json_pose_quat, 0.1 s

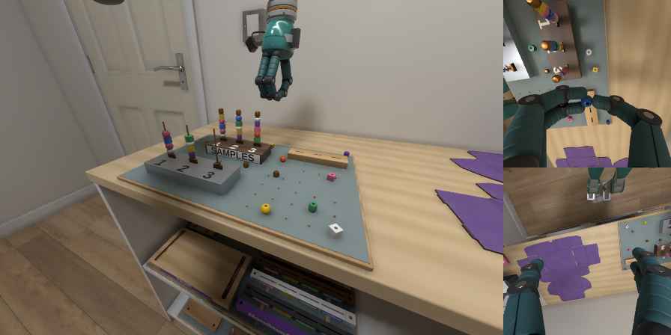R 371 -172 387, 0 0 -100, 0 100 0, 126, tips 0 -75 146, 12 74 147, -12 74 147. L 568 245 140, -4 -1 -100, 100 -5 -4, 6, tips 0 15 129, 12 -8 130, -12 -10 131. Base. Head 34 29. Camera 178 51 194, 73 49 -48, 56 -83 0
{"right": {"position": [0.371, -0.172, 0.387], "rotation": [0.002, -0.001, -1.000, -0.001], "gripper": 0.126, "thumb": [0.000, -0.075, 0.146], "index": [0.012, 0.074, 0.147], "middle": [-0.012, 0.074, 0.147]}, "left": {"position": [0.568, 0.245, 0.140], "rotation": [0.011, -0.723, -0.691, 0.020], "gripper": 0.006, "thumb": [0.000, 0.015, 0.129], "index": [0.012, -0.008, 0.130], "middle": [-0.012, -0.010, 0.131]}, "base": [0.000, 0.000, 0.000], "head": [0.593, 0.504]}

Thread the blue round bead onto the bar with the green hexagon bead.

{"right": {"position": [0.371, -0.171, 0.388], "rotation": [0.002, -0.001, -1.000, 0.000]}, "left": {"position": [0.520, 0.264, 0.142], "rotation": [0.013, -0.766, -0.642, 0.023], "gripper": 0.004, "thumb": [0.000, 0.013, 0.129], "middle": [-0.012, -0.008, 0.130]}}
